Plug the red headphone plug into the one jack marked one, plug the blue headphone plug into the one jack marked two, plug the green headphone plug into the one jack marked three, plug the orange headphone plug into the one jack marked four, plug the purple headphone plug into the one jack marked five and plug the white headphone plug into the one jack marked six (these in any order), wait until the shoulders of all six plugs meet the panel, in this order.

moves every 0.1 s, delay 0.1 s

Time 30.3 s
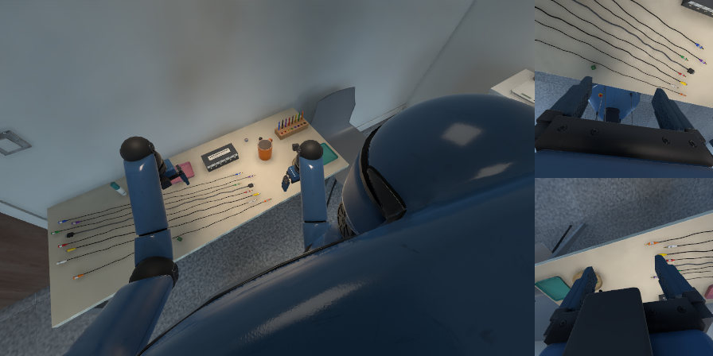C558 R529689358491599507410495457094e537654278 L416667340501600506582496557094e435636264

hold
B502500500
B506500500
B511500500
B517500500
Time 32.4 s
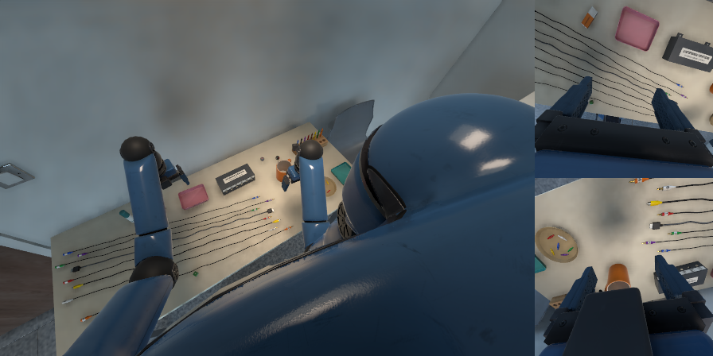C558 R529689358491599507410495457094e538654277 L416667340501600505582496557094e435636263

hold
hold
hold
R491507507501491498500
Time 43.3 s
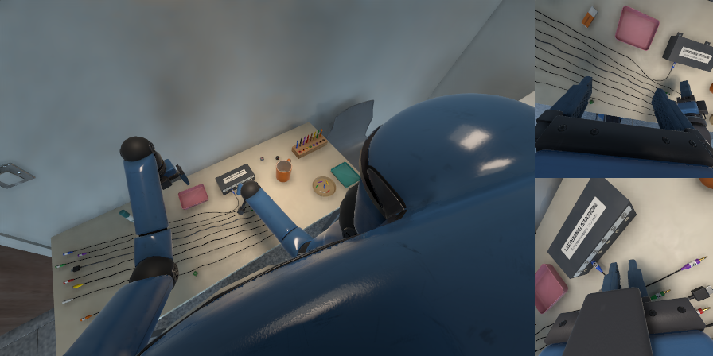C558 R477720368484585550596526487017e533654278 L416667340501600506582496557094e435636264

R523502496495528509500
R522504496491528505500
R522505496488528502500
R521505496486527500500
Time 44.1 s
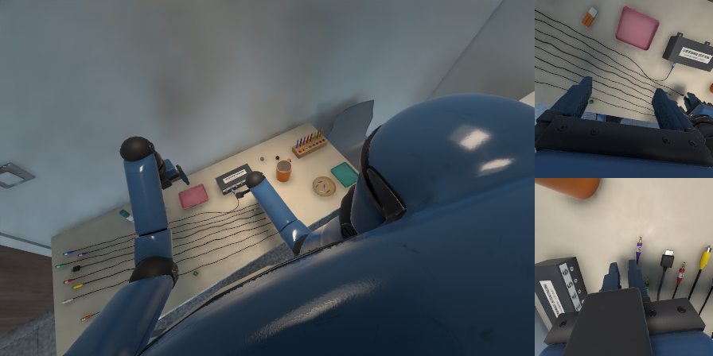C558 R496724364512597523550514414017e531653283 L416667340501600506582496557094e435636264

R520507495489519496500
R513504497494511497500
hold
hold
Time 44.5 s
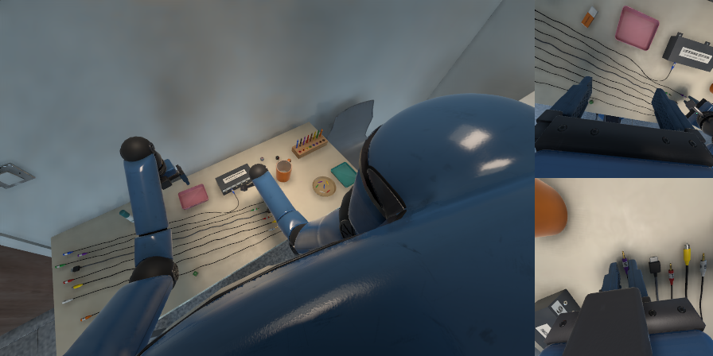C558 R503727362520598506529500404017e528652290 L416667340501600506582496557094e435636264

hold
hold
R496507499
R493514498
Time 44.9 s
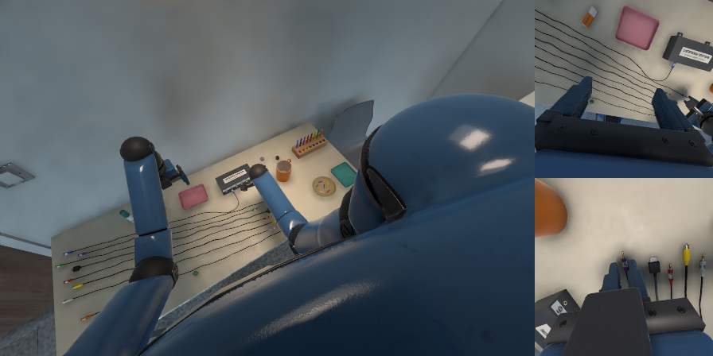C558 R503727363520598506530500405017e528652290 L416667340501600506582496557094e435636264

R495517498
R497515499
R499512499
R500508499
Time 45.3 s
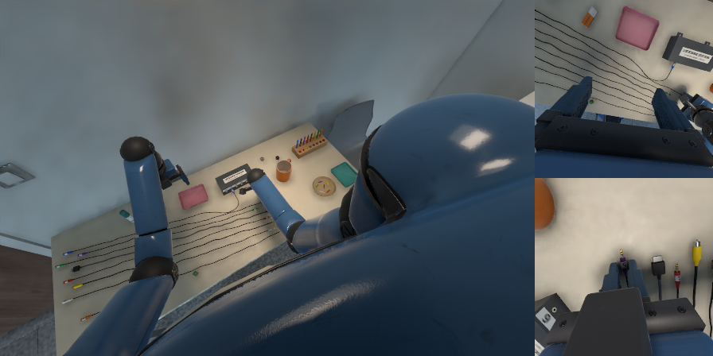C558 R501734362520598506530500405017e527651292 L416667340501600506582496557094e435636264

R500504499
hold
hold
R500502500500500500483
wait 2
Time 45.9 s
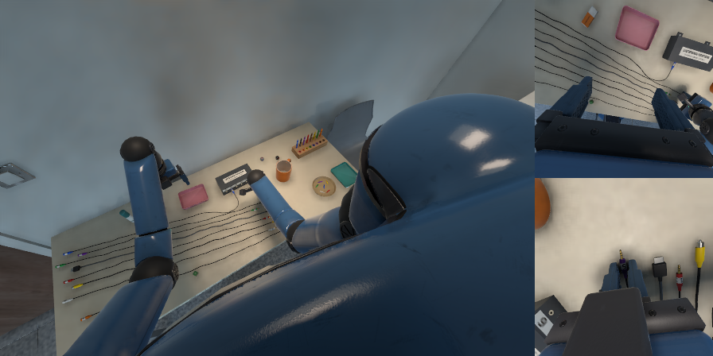C558 R501735362520598506530500405017e526651293 L416667340501600506582496557094e435636264

hold
hold
hold
hold
hold
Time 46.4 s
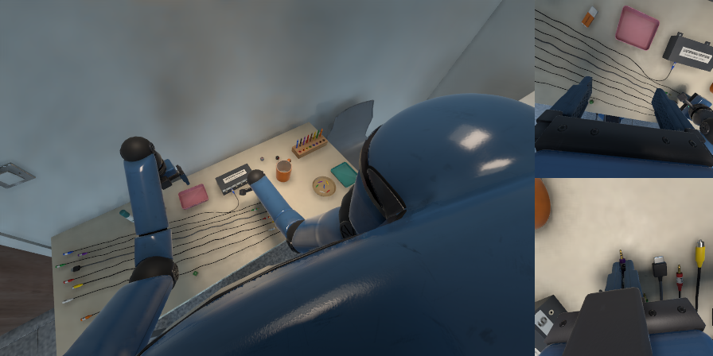C558 R501735362520598506530500405008e526651293 L416667340501600506582496557094e435636264

R499493501500498501500
R497484502502495501500
R496480503508487502500
R496482504513478504500
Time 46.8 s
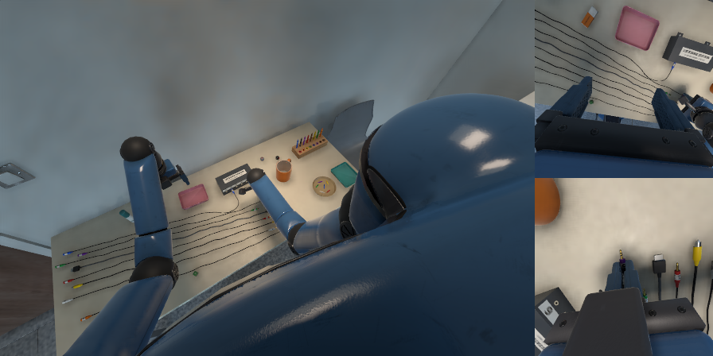C558 R500731363518598510536503407008e527652290 L416667340501600505582496557094e435636264

R495485504516474504500
R494487504517474503500
R492489505517474501500
R490491507516473499500
